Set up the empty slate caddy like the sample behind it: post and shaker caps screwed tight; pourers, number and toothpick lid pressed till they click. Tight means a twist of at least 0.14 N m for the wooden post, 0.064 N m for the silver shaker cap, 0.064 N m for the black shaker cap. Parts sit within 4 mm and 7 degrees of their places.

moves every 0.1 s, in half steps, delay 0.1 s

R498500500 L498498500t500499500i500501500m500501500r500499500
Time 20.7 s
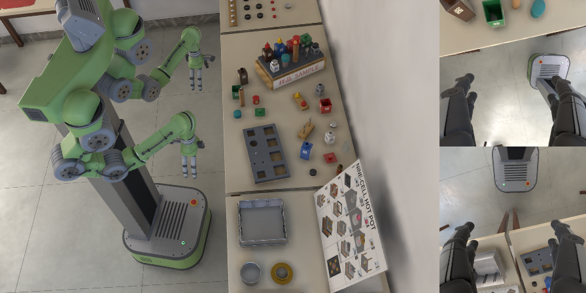C554 R436848483500600500519500598126t518426647i518574647m482574647r482426647e368806453 L435854608500600500481500402126t518574647i518426647m482426647r482574647e387807550

Lt500494500i500506500m500506500r500494500
L500494500t500488500i500512500m500512500r500488500
L506492500500506500500t500489500i500512500m500512500r500488500
L512494501500514500500t500491500i500511500m500511500r500489500
Re500498500 L532508505500532500500t500494500i500511500m500511500r500489500e517516521
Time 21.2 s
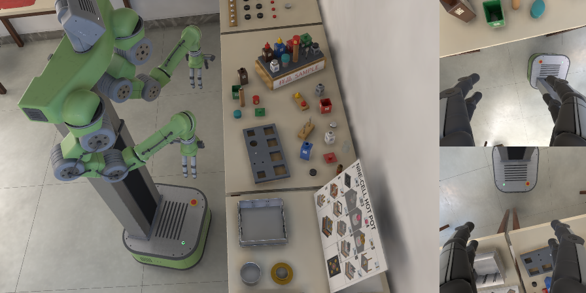C554 R436848483500600500519500598126t518426647i518574647m482574647r482426647e368806453 L436853608500600500480500402110t518563647i518437647m482437647r482563647e388806550

L556526509500554500500t500495500i500511500m500511500r500489500
L573538513500568500500t500495500i500511500m500511500r500489500
L579546514500574498500t500493500i500511500m500511500r500489500
L579548514500576498500t500492500i500511500m500511500r500489500
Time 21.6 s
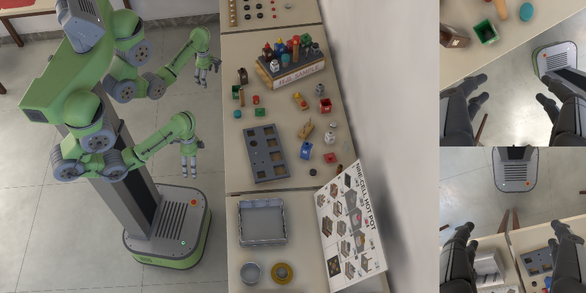C554 R436848483500600500519500598126t518426647i518574647m482574647r482426647e368805453 L447858610499600500447500415090t518556647i518450647m482450647r482550647e394811557

L579548514500576498500t500491500i500505500m500505500r500495500
L579546514500576498500t500491500i500505500m500505500r500495500
L578546512500576498500t500491500
L570542511502568498500t500498500i500511499m500511499r500489499
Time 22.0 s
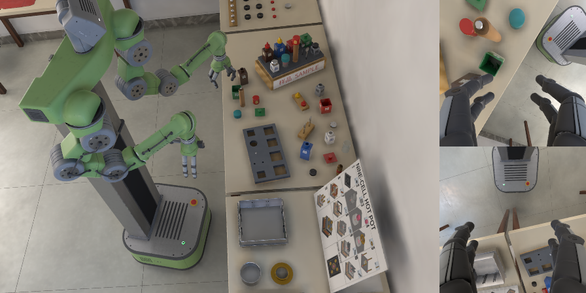C554 R436848483500600500519500598126t518426647i518574647m482574647r482426647e368806453 L464868613499600499410499457071t518545647i518459647m482459647r482541647e405816565

L558538511502558496500t500480496i500533491m500533491r500467491
L538528506500540496500t500497499i500503499m500503499r500497499
L516516501500520498500t500501500i500490501m500490501r500510501
L502508500
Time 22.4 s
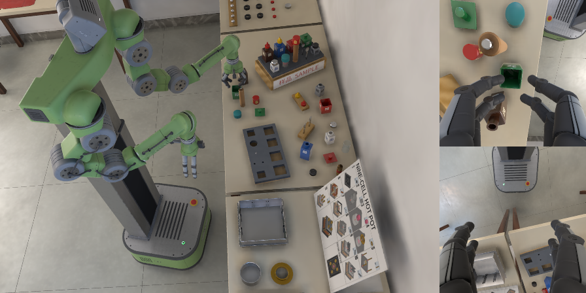C554 R436848483500600500519500598126t518426647i518574647m482574647r482426647e368806453 L477877615500600499400500498035t518531645i518480643m482480643r482520643e415818570

L498508498
L498508500
L498506500
L498504500
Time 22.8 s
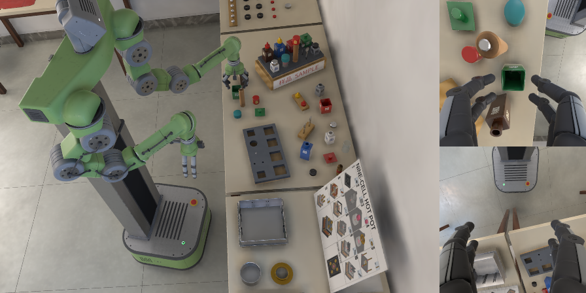C554 R436848483500600500519500598126t518426647i518574647m482574647r482426647e368805453 L478879615500600500400500501061t518539647i518462646m482462646r482538646e415819570

hold
R498498498
hold
hold
hold
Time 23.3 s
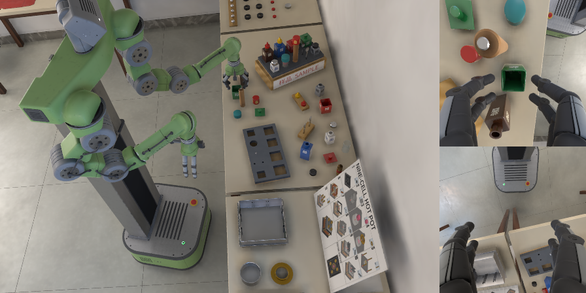C554 R436848483500600500519500598126t518426647i518574647m482574647r482426647e368805453 L478880615500600500400500500061t518539647i518462646m482462646r482538646e415819570

hold
hold
L496496498
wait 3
L496502494
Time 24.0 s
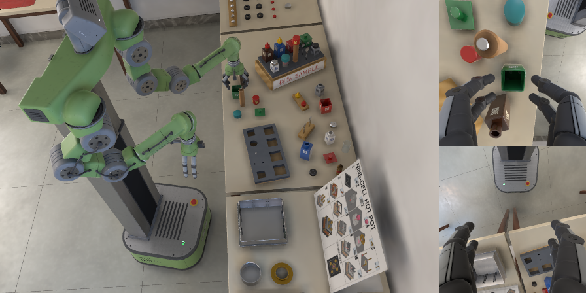C554 R436848483500600500519500598126t518426647i518574647m482574647r482426647e368805453 L478879615500600500400500500061t518539647i518462646m482462646r482538646e415819570

L494506490502498500500
L494522492
L496536496
L498534500
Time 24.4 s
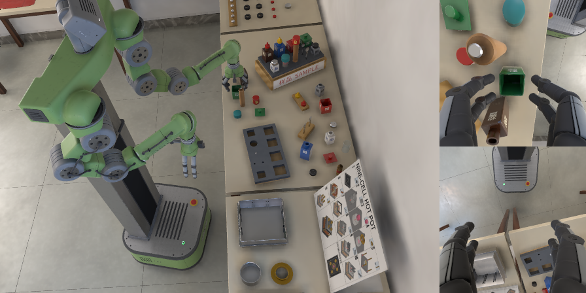C554 R436848483500600500519500598126t518426647i518574647m482574647r482426647e368805453 L477884614500600501400500499061t518539647i518462646m482462646r482538646e414820569

L498524500
L498510500
L498502498
hold
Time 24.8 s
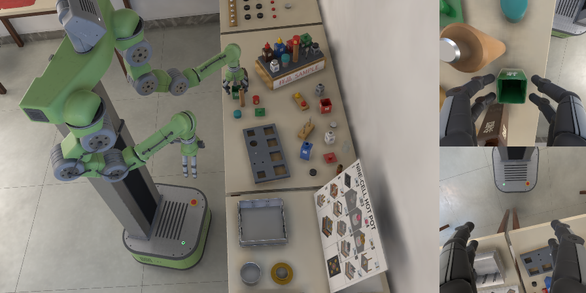C554 R436848483500600500519500598126t518426647i518574647m482574647r482426647e368805453 L477888614500600500400500500061t518539647i518462646m482462646r482538646e414821569

hold
R498496498 Lt500497500i500503500m500503500r500497500
R500492496 L498496500t500492500i500508500m500508500r500492500
R504486490500502500500 L498488500t500498500i500503500m500503500r500497500
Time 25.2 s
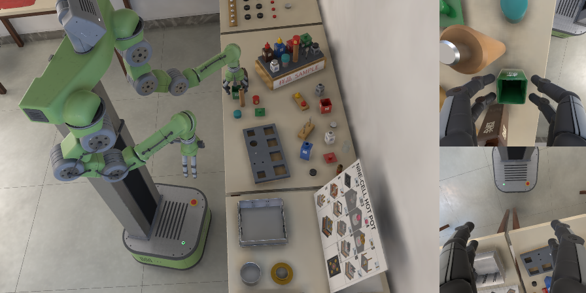C554 R436848483500600500519500598126t518426647i518574647m482574647r482426647e368805453 L477888614500600501400500500059t518537647i518463646m482463646r482537646e414821569

R513480479500506500500 L498480498t500492498i500512498m500512498r500488498
R534474456500516500500 L498466498t500496500i500503500m500503500r500497500
R553474432500522500500 L498454498i500504501m500504501r500500501
R564476421500526500500 L500426494500502500500t500496500i500507499m500507499r500493499e504486500
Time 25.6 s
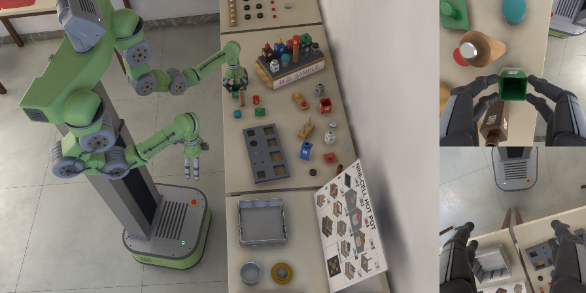C554 R442843476499600500526500596126t518426647i518574647m482574647r482426647e370803454 L477882614500600501400500500048t518532646i518468646m482468646r482532646e414820569

R568476417500526498500e560506505 L502404490t500489497i500519495m500519495r500481495e506476502
R566476415500526498500e564506499 L509394484500504500500t500481494i500527491m500527491r500471491e510468502
R564476413498526498500e562490493 L511398474498508500500e508482502
R562474411498528498500 L520412461498510500500r500473492
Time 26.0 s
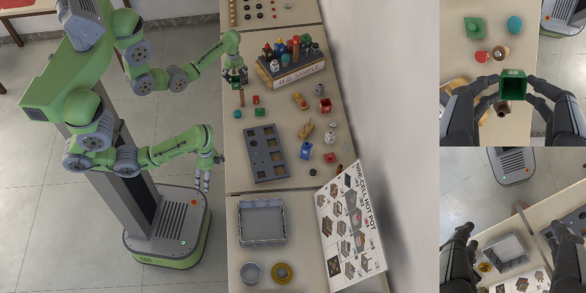C554 R456838459500600501544500590126t518426647i518574647m482574647r482426647e382803455 L479863611501600501400501502044t518530646i518470646m482470646r482530646e415816569

R558474413498528498500 L526434447500514502500t500483495r500474492
R556474411498528498500 L533456425500520502500
R552476408500528500500 L538474410500526500500
R546474404500528500500 L539494402498528500500
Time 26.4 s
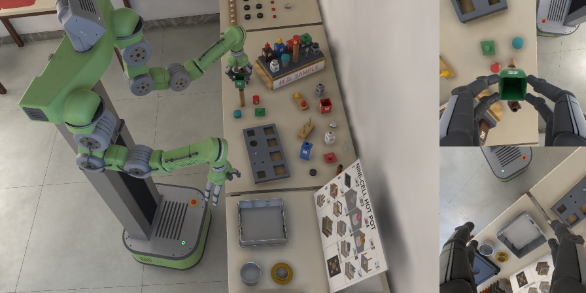C554 R469833440500600501562500579126t518426647i518574647m482574647r482426647e396798451 L485851598500600501401500514044t518530646i518470646m482470646r482530646e418811567

R543474402498528498500 L535508399498528500500e509492470
R535474399498528498500 L529516399498528500500
R527474397498528498500 L521518399500530500500
R515474397498528498500 L513520398500530500500
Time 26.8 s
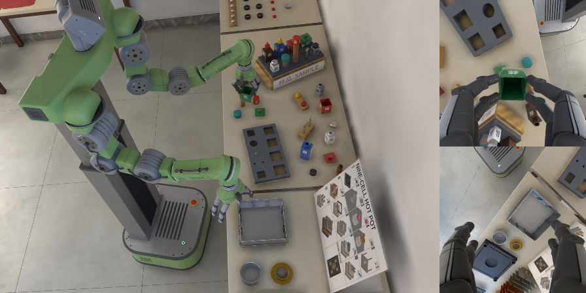C554 R478827415499600501578500562126t518426647i518574647m482574647r482426647e410791440 L493854574500600501407500538044t518530646i518470646m482470646r482530646e419810558

R507474396498528498500 L505520398498532498500
R497476396498528498500 L495520398498532500500
R489476393498526498500 L487520397498532500500
R481476395498526500500 L479520399498534500500
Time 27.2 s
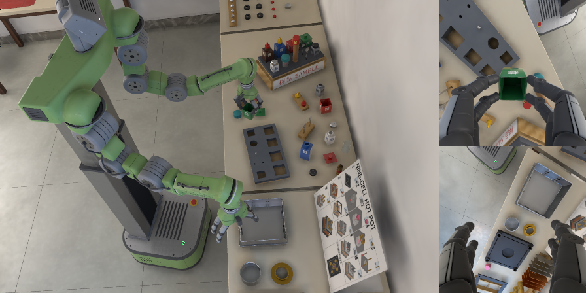C554 R479823396500600501588500547126t518426647i518574647m482574647r482426647e415787431 L493858555500600501417500556044t518530646i518470646m482470646r482530646e418812553

R475476399498524500500 L471522401498534500500
R470480413498520498500 L460520406498532500500
R469484428498518498500 L452520410498532500500e469522483
R474488449498514500500 L444520415498530500500
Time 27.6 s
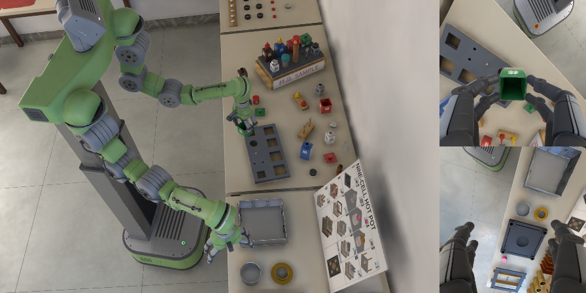C554 R474819375500600501595500532126t518426647i518574647m482574647r482426647e416783420 L486863533500600501434500575044t518530646i518470646m482470646r482530646e412815548

R482490465500508500500 L438520419498530500500
R491492484500504500500 L434518423500530500500
Re490458508 L427520427500528502500
R498498504498500500500 L423518432498528502500
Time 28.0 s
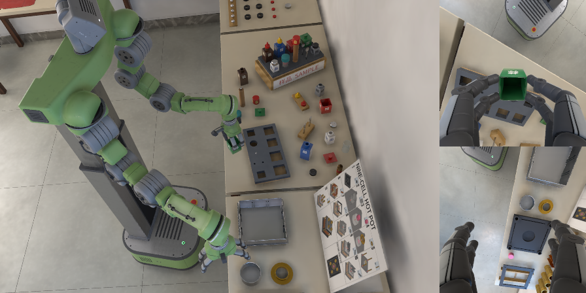C554 R471818368500600501597500526126t518426647i518574647m482574647r482426647e416781415 L472867515501600501452500588044t518530646i518470646m482470646r482530646e403819546

L423518434498526502500
L428516445498522500500
L438512455498518500500
L451508468498514502500
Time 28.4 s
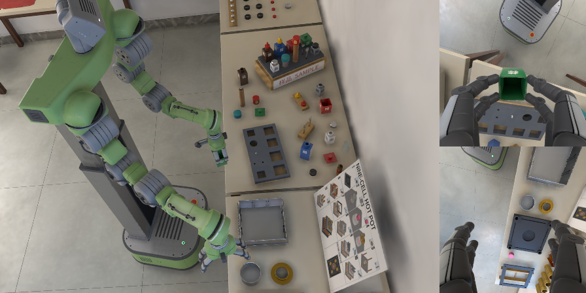C554 R470818368500600500597500526126t518426647i518574647m482574647r482426647e416782415 L455871501501600501470500595044t518530646i518470646m482470646r482530646e394821547

L465506478498510502500
L482502489
hold
hold
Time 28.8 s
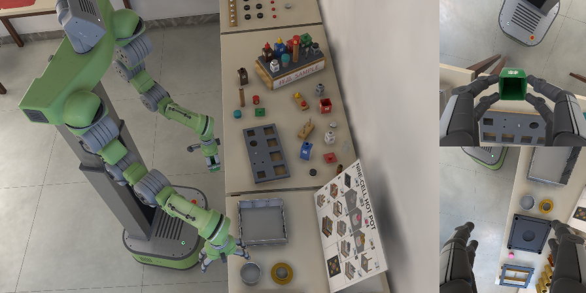C554 R471818368500600500597500526126t518426647i518574647m482574647r482426647e416782415 L451872498501600500474500597044t518530646i518470646m482470646r482530646e393821548

R498498502
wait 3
R496496504 L498500504
R496496506 L498500506
hold
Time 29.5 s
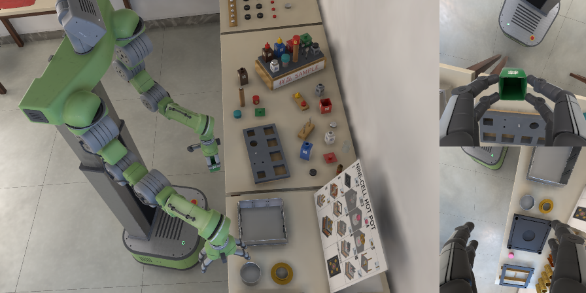C554 R471817368500600500597500526126t518426647i518574647m482574647r482426647e416782415 L451872498500600500474500597044t518530646i518470646m482470646r482530646e393821548

hold
hold
hold
B504503502
B511510505
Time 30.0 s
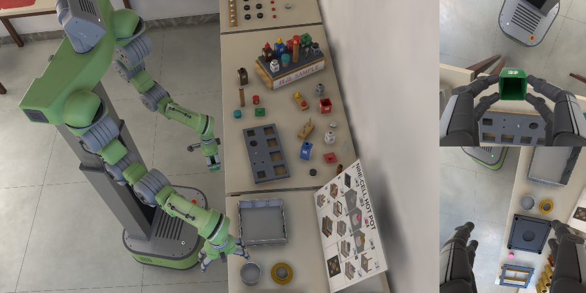C554 R470817368500600500597500526126t518426647i518574647m482574647r482426647e415782416 L451872498500600500474500597044t518530646i518470646m482470646r482530646e392821548

B519518510
B527525514
B534531518
B540536520
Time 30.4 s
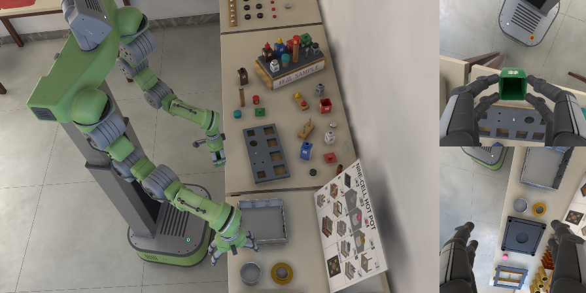C554 R481817376501600501596499529126t518426647i518574647m482574647r482426647e426782423 L458872505501600500472500596044t518530646i518470646m482470646r482530646e400821555

B545541522
B548544524
B548545525
B548546526
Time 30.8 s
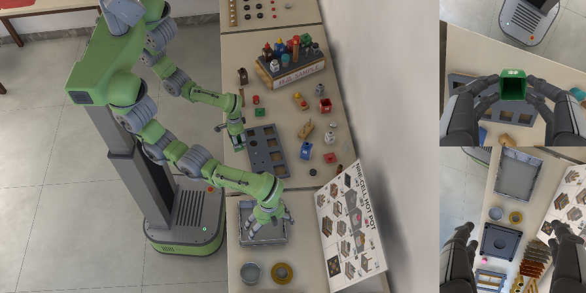C554 R512818398500600500594500535126t518426647i518574647m482574647r482426647e453782441 L481872526500600500466500594044t518530646i518470646m482470646r482530646e418821571

B548545525
B546543524
B542539522
B537534519
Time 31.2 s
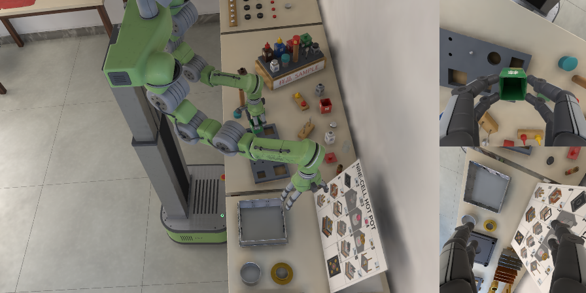C554 R543817426500600500591500542126t518426647i518574647m482574647r482426647e481782463 L503872551500600500459500591044t518530646i518470646m482470646r482530646e436821590

B531527515
L494496496 B524521512
B515514508
B507507504
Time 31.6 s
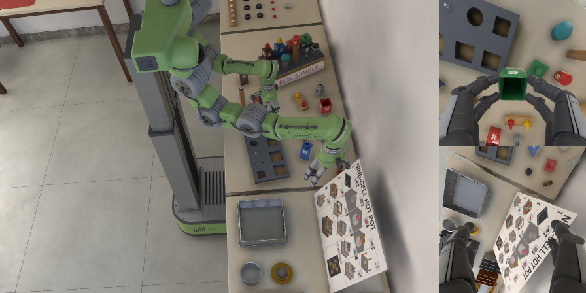C554 R563817445500600500589500546126t518426647i518574647m482574647r482426647e499782479 L516872568500600499454501589044t518530646i518470646m482470646r482530646e448821604

hold
hold
hold
hold
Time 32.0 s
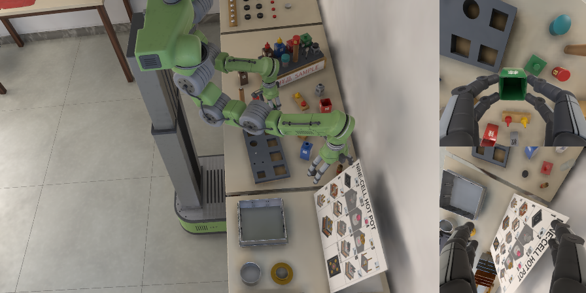C554 R565817447500600500588500547126t518426647i518574647m482574647r482426647e501782481 L517872570501600500454501589044t518530646i518470646m482470646r482530646e449821606

hold
hold
hold
hold
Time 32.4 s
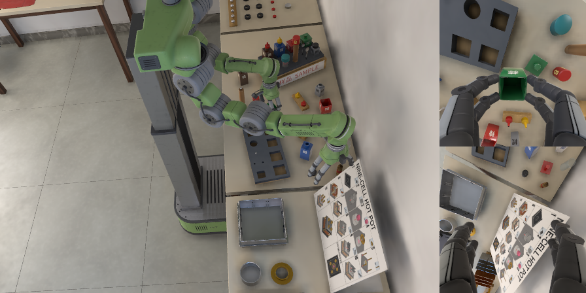C554 R566817447500600500588500547126t518426647i518574647m482574647r482426647e501782481 L518872570500600500454500589044t518530646i518470646m482470646r482530646e450821605

hold
L499498488500494500500
L501500474500486500500
L504502454500478500500
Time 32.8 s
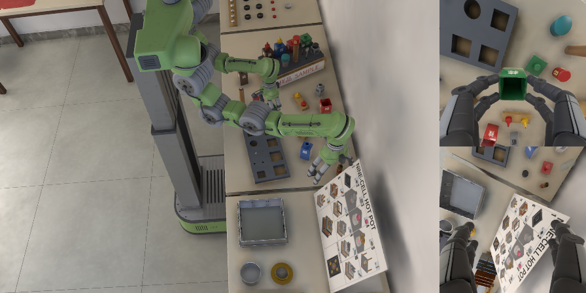C554 R565817447500600500588500547126t518426647i518574647m482574647r482426647e501782481 L518872569500600500452500588044t518530646i518470646m482470646r482530646e450821605

L505502434500468500500
L506502414500458500500
L507502400498452500500
L509502394498448498500
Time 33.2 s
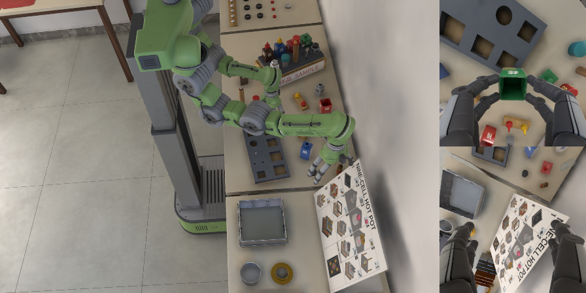C554 R565817447500600500588500547126t518426647i518574647m482574647r482426647e501782481 L519873552500600501430499572044t518530646i518470646m482470646r482530646e459818597

L509502394498448498500
L509502392498448500500
L509502394498448500500
L509500394498448498500
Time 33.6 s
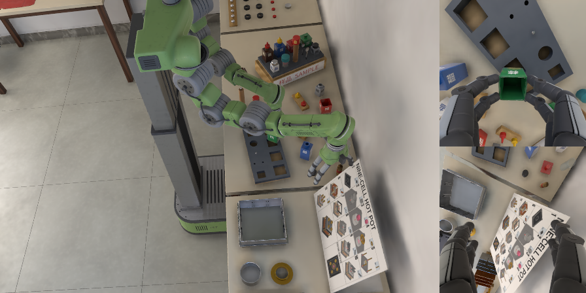C554 R565817447500600500588500547126t518426647i518574647m482574647r482426647e501782481 L521874532500600501410500544044t518530646i518470646m482470646r482530646e466814586

Re502498498 L507502396498450498500e542472422
L509502394498448500500
L509502398498450500500
L508500414496458498500
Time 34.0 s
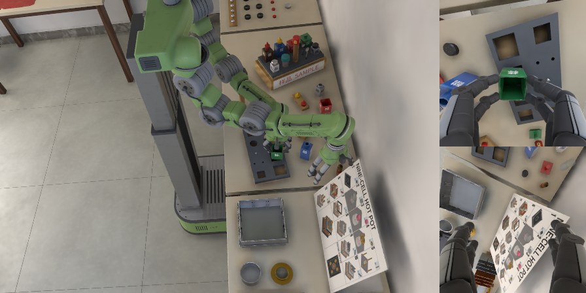C554 R565818447500600500588500547126t518426647i518574647m482574647r482426647e501782481 L523875509500600502400499507044t518530646i518470646m482470646r482530646e475807569

L505504438498470498500
L501502468498482500500
L500502490
L498508502
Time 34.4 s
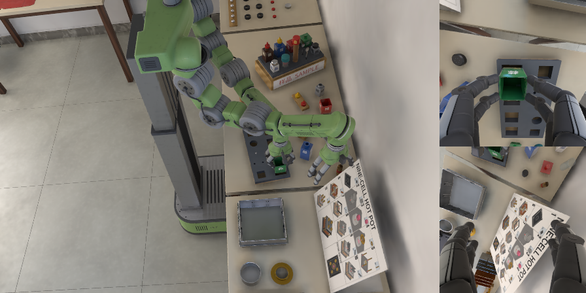C554 R565818447500600500588500547126t518426647i518574647m482574647r482426647e501781481 L524876494499600501401500484044t518530646i518470646m482470646r482530646e481799556

L498510502
L498510502498500498500
L498508502
L498504502
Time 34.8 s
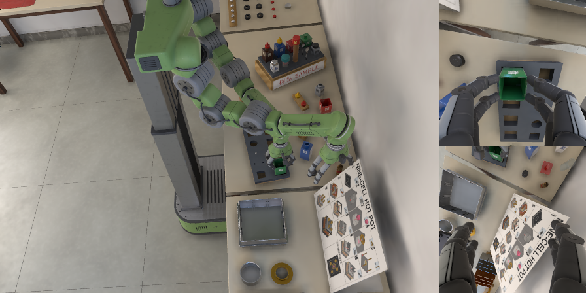C554 R565817447500600500588500547126t518426647i518574647m482574647r482426647e501781481 L524878494500600500401500483044t518530646i518470646m482470646r482530646e481800556

L498502502
hold
hold
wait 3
L496504508494502498500
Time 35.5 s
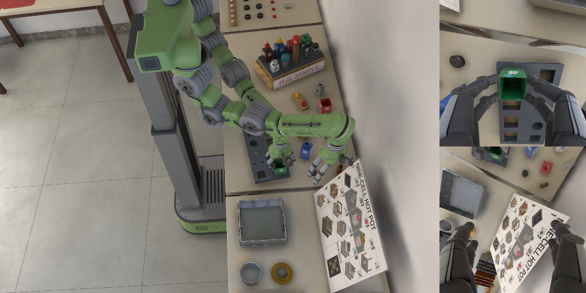C554 R565817447500600500588500547126t518426647i518574647m482574647r482426647e501781481 L524879493500600500401500483044t518530646i518470646m482470646r482530646e481800556

L496504510486502493500
L495504512484502491500
L496502510484500493500
L496500508486500493500
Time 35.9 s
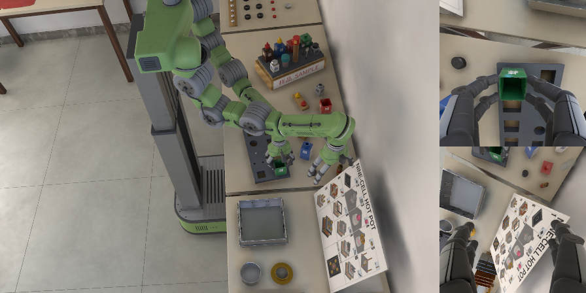C554 R565817447500600500588500547126t518426647i518574647m482574647r482426647e501781481 L524879494503600492401502484044t518530646i518470646m482470646r482530646e478805562

L498500506490500496500
L498502504
L498504502
L498504502
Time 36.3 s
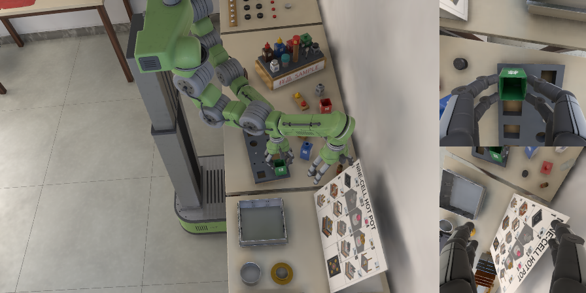C554 R565817447500600500588500547126t518426647i518574647m482574647r482426647e501781481 L524880495506599485401504484044t518530646i518470646m482470646r482530646e475809567

hold
L498504502500500498500
hold
hold
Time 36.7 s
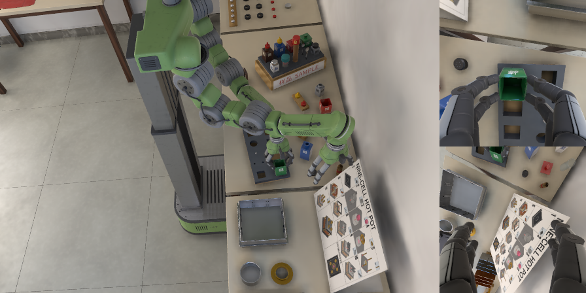C554 R565817447500600500588500547126t518426647i518574647m482574647r482426647e501781481 L524880495507599485401504484044t518530646i518470646m482470646r482530646e475809567

L498500500506500500500
L498498498512500503500
L500496498516500503500
L498494500516498503500
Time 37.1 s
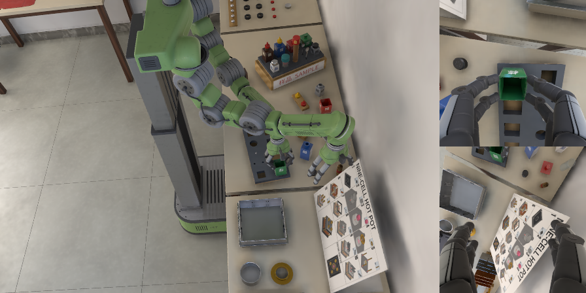C554 R565817447500600500588500547126t518426647i518574647m482574647r482426647e501781481 L524880495505599490401503484044t518530646i518470646m482470646r482530646e476807564

L498494502512498503500
L498494502508500500500
L498498502506500500500
L498500502
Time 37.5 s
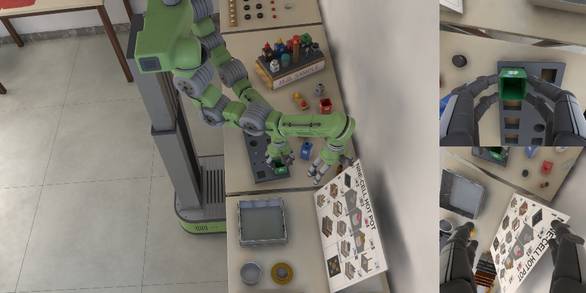C554 R565818447500600500588500547126t518426647i518574647m482574647r482426647e501781481 L524879494504600498401503484044t518530646i518470646m482470646r482530646e478803559

hold
L498500502
hold
hold
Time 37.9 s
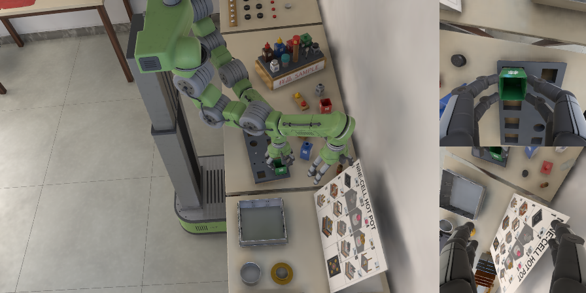C554 R565817447500600500588500547126t518426647i518574647m482574647r482426647e501781481 L524880494503600499401503484044t518530646i518470646m482470646r482530646e479802558

hold
hold
hold
L498496504
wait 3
L498496502
L498492502
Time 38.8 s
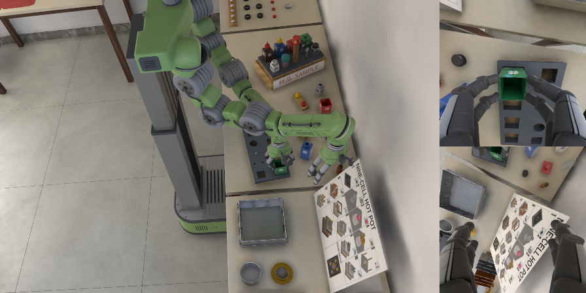C554 R565817447500600500588500547126t518426647i518574647m482574647r482426647e501781481 L524879495503600499401503483044t518530646i518470646m482470646r482530646e479802558

L500492502500500502500
L500494502500500504500
L500496500502500506500
L500498500
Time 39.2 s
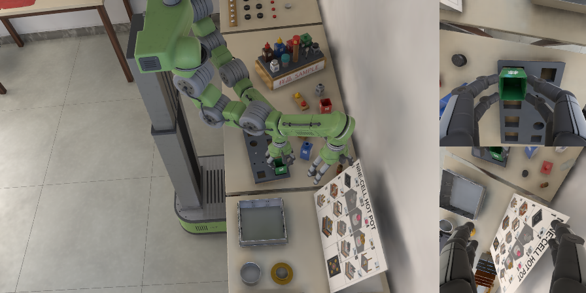C554 R565817447500600500588500547126t518426647i518574647m482574647r482426647e501781481 L524879495501600499401501483044t518530646i518470646m482470646r482530646e480801558

L498502502
L496508504
L498508502
L498512504
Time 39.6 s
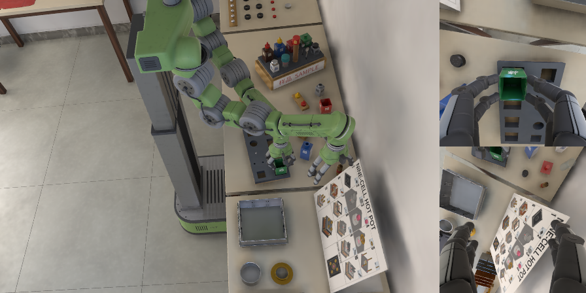C554 R565817447500600500588500547126t518426647i518574647m482574647r482426647e501781481 L525879494500600500401500483044t518530646i518470646m482470646r482530646e481800557

L498498504
hold
hold
hold
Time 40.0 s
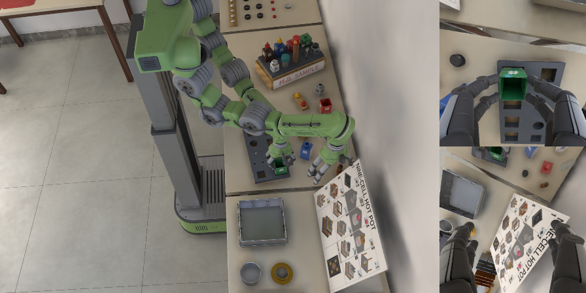C554 R565818447500600500588500547126t518426647i518574647m482574647r482426647e501781481 L525879494500600500401500483044t518530646i518470646m482470646r482530646e481800557

hold
hold
L498494502
L498494502
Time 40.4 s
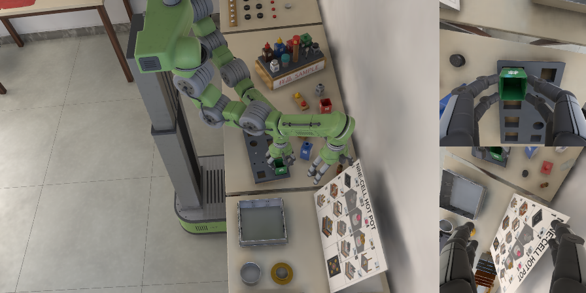C554 R565817447500600500588500547126t518426647i518574647m482574647r482426647e501781481 L525879494500600500401500483044t518530646i518470646m482470646r482530646e481800557

L498492502
L498494502498500500500
L498496502496498500500
hold
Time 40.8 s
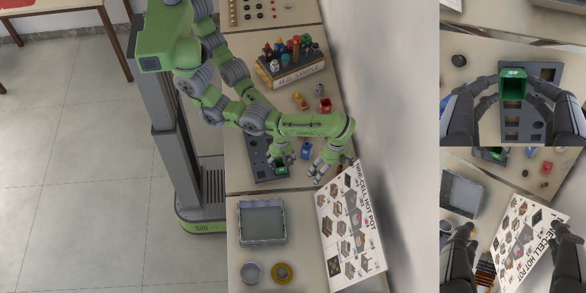C554 R565817447500600500588500547126t518426647i518574647m482574647r482426647e501781481 L525878494500600499401500483044t518530646i518470646m482470646r482530646e481800558

L496500502
L496504502
L498510502
L498510502
